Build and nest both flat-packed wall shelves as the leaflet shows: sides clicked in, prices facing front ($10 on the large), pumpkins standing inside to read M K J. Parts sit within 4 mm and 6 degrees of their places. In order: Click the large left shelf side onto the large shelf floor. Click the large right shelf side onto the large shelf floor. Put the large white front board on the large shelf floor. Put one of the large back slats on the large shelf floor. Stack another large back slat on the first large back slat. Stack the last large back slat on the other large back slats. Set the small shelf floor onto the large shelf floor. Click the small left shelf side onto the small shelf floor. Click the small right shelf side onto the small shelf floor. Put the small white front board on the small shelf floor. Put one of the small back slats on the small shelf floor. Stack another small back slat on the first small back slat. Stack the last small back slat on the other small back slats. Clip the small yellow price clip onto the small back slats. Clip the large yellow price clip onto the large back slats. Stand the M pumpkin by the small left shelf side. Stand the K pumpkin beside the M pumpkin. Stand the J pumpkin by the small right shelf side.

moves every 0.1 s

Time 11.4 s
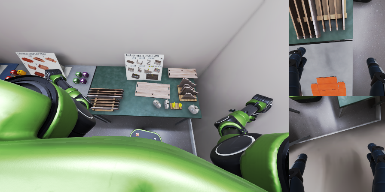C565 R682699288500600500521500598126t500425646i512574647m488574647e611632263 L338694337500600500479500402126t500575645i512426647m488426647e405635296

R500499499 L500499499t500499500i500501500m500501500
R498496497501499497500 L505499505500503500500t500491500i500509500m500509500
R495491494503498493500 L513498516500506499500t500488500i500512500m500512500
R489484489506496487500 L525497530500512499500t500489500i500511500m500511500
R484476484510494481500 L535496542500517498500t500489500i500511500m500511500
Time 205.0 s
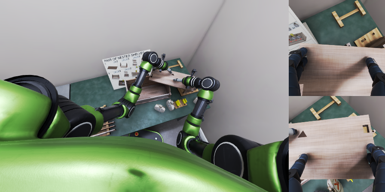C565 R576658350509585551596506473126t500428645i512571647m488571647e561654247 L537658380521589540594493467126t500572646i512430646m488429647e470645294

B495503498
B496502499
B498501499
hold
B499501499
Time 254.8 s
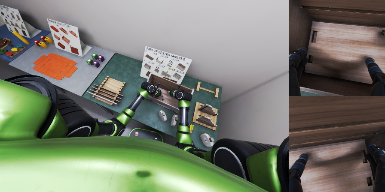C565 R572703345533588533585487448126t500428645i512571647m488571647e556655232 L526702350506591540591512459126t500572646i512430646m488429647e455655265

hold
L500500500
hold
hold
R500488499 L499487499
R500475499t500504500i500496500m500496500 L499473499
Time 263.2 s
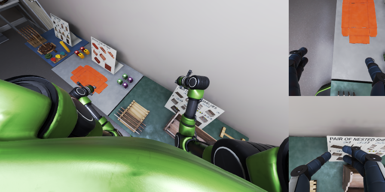C565 R573657343534588533585487448024t500479646i512520647m488520647e559655244 L385678337452584525560511579126t500572646i512430646m488429647e457655247

hold
hold
hold
hold
hold
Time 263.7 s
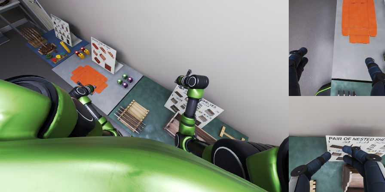C565 R573658345533588533585487449024t500479646i512520647m488520647e559654247 L384678338451584525560511579126t500572646i512430646m488429647e456655249

hold
hold
hold
hold
hold
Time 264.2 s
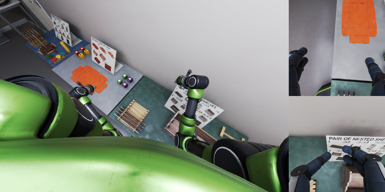C565 R573657345533588533585487448024t500479646i512520647m488520647e558655247 L384677338451584525560511579126t500572646i512430646m488429647e456655249

hold
R510503492499499497500
R522507484497498493500
R537512474496497489500
R547515467494496486500
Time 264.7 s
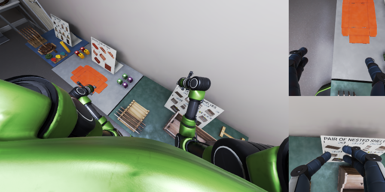C565 R578659341538587532585481450024t500479646i512520647m488520647e559655243 L384678338451584525560511579126t500572646i512430646m488429647e456655249

R553518462493495485500
R555519459492495484500
R555519457491494484500
R553519455490494484500
R551520452489493485500
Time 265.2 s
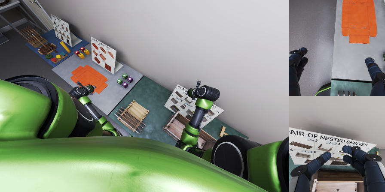C565 R600667325553580527582459460024t500479646i512520647m488520647e557656233 L384678338451584525560511579126t500572646i512430646m488429647e456655249

R548520449488492486500
R546521447487492487500
R543521445486491488500
R541522443485491490500
R539524442484490491500
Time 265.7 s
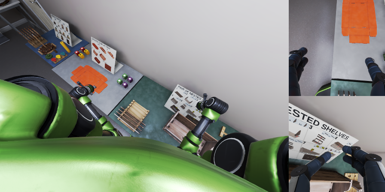C565 R619675305564574520577439479024t500479646i512520647m488520647e550655224 L384678339451584525560511579126t500572646i512430646m488429647e456655249

R537525441484489493500
R535527441484489495500
R534528441484488497500
R533529441484488498500
R533530441485488500500
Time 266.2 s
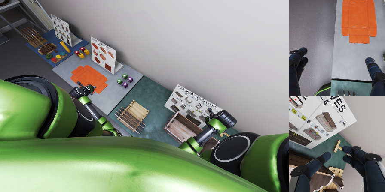C565 R634686281566573516574432505024t500479646i512520647m488520647e543654223 L384678339451584525560511579126t500572646i512430646m488429647e456655249

R533531441486487501500
R534531441487487503500
R535529441488487504500
R536527440489486505500
R536524439490486505500
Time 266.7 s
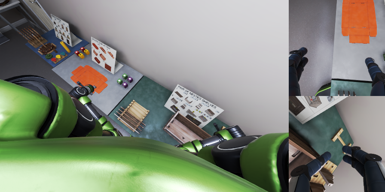C565 R647698258560578515573438530024t500479646i512520647m488520647e545655230 L384678339451584525560511579126t500572646i512430646m488429647e456655249

R536519437491485506500
R535514436491485506500
R533508433492484508500
R531503431492483509500
R526498429492482511500
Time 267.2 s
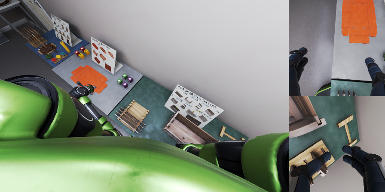C565 R660704233549585518569450552024t500479646i512520647m488520647e559655233 L384678339451584525560511579126t500572646i512430646m488429647e456655249

R521495428493481513500
R514496427494481518500
R508499427495482522500
R502509430497483527500
R496519436500486531500
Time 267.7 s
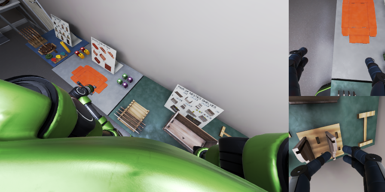C565 R665705205521595521562470572024t500479646i512520647m488520647e581652227 L384677339451584525560511579126t500572646i512430646m488429647e455655250

R490530446502489532500
R486535457503492531500
R483532468502494526500
R484525478502496520500
R487515487501498513500
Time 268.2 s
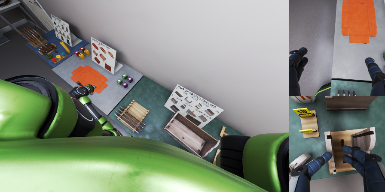C565 R659716187479595525560492579021t500482644i512520647m488520647e603641216 L384677339451584525560511579126t500572646i512430646m488429647e455655250

R491511495t500497501
R494509500t500495502
Rt500494503
Rt500493503
Rt500492504
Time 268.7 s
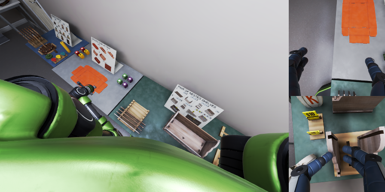C565 R658717185473593525560496580021t500482644i512520647m488520647e608638215 L384678339451584525560511579126t500572646i512430646m488429647e456655250

R498513505501500498500
R499521507500501497500t500493504
R499530508500501496500t500494503
R499537508501501496500
R499540508t500502502i500495500m500495500
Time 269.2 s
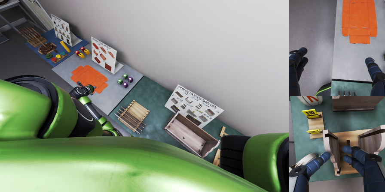C565 R660721186474594523560497580028t500475646i512520647m488520647e611637214 L385678339452584525561511579126t500572646i512430646m488429647e458655249

R506489496500500501500t500501500i500501500m500501500
Ri500502500m500502500
R504471494498500501500t500500499
hold
hold
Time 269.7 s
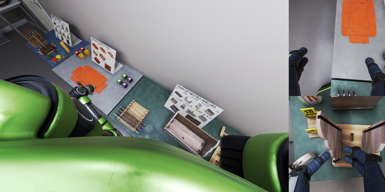C565 R659718185473594523560498580027t500477646i512521647m488521647e607638215 L384677339451584525560511579126t500572646i512430646m488429647e455655250

hold
hold
R491501499502503499500t500496500i500504500m500504500
R480501499503506497500
R470500499504509496500
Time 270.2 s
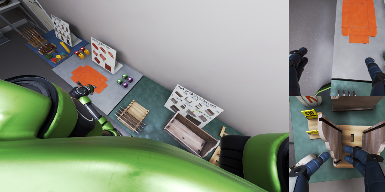C565 R657718185474594524562497578032t500475646i512524647m488524647e605639215 L384677339451584525560511579126t500572646i512430646m488429647e455655250

R466499500504509496500
R466499500504510496500
R469499500503509496500
R478500499502507497500
hold
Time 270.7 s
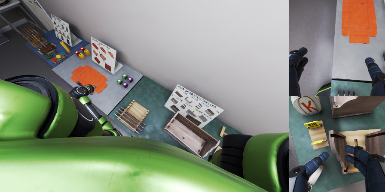C565 R646718185484594531571489570034t500474646i512525647m488525647e591647217 L384677339451584525560511579126t500572646i512430646m488429647e456655250

hold
hold
hold
hold
hold
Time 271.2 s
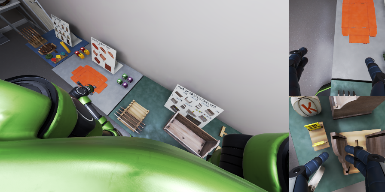C565 R644718185484593532572489569034t500474646i512525647m488525647e590648217 L384677339451584525560511579126t500572646i512430646m488429647e455655250

hold
hold
R500501500
R501507501
R503513502501499500500
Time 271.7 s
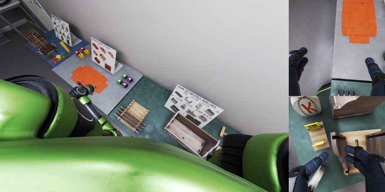C565 R644719185484593532572489569034t500474646i512525647m488525647e590648217 L384677339451584525560511579126t500572646i512430646m488429647e455655250

R504517503
R504518504
R504518504500500500500
R502516503
R501511502
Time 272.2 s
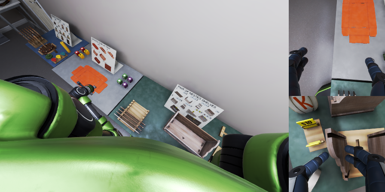C565 R646726186483593533571488569034t500474646i512525647m488525647e594646216 L384677339451584525560511579126t500572646i512430646m488429647e455655250

R501505501t500505500i500495500m500495500
R504500504499500501500t500506500i500494500m500494500
R507497508t500506500i500494500m500494500
R510496511498500502500t500504499i500497499m500497499
R511495512498500502500t500513495i500490496m500490496
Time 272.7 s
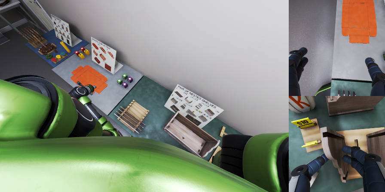C565 R648727188482593532572490569022t500480646i512519647m488519647e596645216 L384677339451584525560511579126t500572646i512430646m488429647e455655250

R512496512498500502500t500520491i500484494m500484494
R512497512498500502500t500516493i500487496
R512497512498500502500t500493503i500505502m500504502
R511498512498500502500t500491504i500507503m500505503
R508498508t500490504m500506502
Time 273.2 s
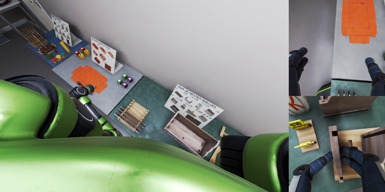C565 R653726193479594529572494569015t500484644i512516646m488516646e601642217 L384677339451584525560511579126t500572646i512430646m488429647e455655250

Rt500496502i500503501m500502501
Rt500501500i500499500
Ri500499500
hold
hold
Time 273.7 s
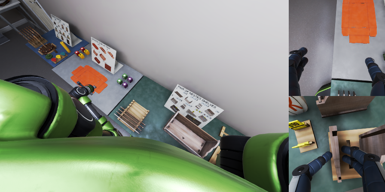C565 R654726194479594528572495569020t500481646i512518647m488518647e603642217 L384677339451584525560511579126t500572646i512430646m488429647e455655250

hold
R500499500
R500499500499500499500t500505500i500495500m500495500
Rt500506500i500494500m500494500
Rt500506500i500494500m500494500
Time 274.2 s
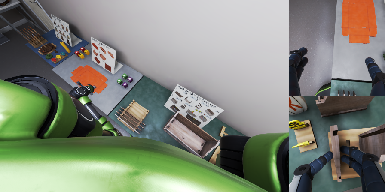C565 R655726194480594527572495569013t500485646i512514647m488515647e602642218 L384677339451584525560511579126t500572646i512430646m488429647e455655250

R499499500t500506500i500494500m500493500
Rt500502499i500498499m500498499
Rt500513493i500489495m500489495
Rt500525486i500480490m500480490
Rt500533479i500474486m500474486
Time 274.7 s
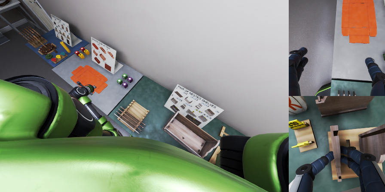C565 R655726194480594527572495570006t500488645i512511647m488511647e602642218 L384677339451584525560511579126t500572646i512430646m488429647e455655250

Rt500531480m500474486
hold
Rt500530481
Ri500474486
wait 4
R499498499
hold
hold
hold
R499490500502500499500
R499482499504500497500
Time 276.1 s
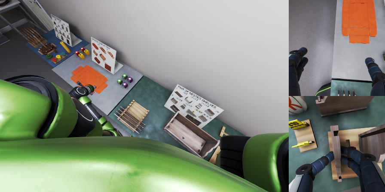C565 R655725194480594528572495569005t500489644i512511646m488511647e602642218 L384677339451584525560511579126t500572646i512430646m488429647e455655250

R499476498508501492500
R501475496510502487500
R509476493504506482500
R517476490496511478500
R525474489487517475500
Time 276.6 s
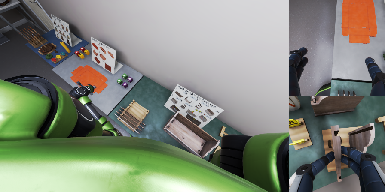C565 R658716193499594534573477565005t500489644i512511646m488511647e593647218 L384677339451584525560511579126t500572646i512430646m488429647e455655250

R529470491483522472500t500529482m500473485
R531464497484525471500
R530459505487528470500
R528458521493530472500
R525462538500531476500
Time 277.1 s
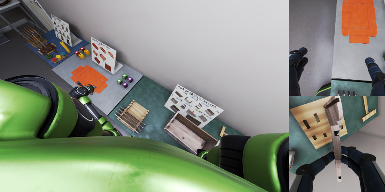C565 R671702192543590507580459544005t500489644i512511646m488511647e581652225 L384677339451584525560511579126t500572646i512430646m488429647e455655250

R519471553507529482500
R512481564513527488500
R504489570518525493500
R498493572520524496500
R490491572522525496500
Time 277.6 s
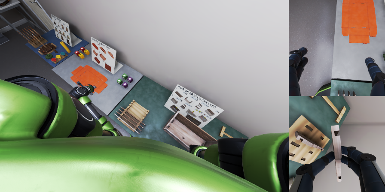C565 R677694216559581500580441505005t500489644i512511646m488511647e574654230 L384677339451584525560511579126t500572646i512430646m488429647e455655249

R483486570523528496500
R475478565524530496500
R469471561525532496500
R464466556526531497500
R461464552527529500500
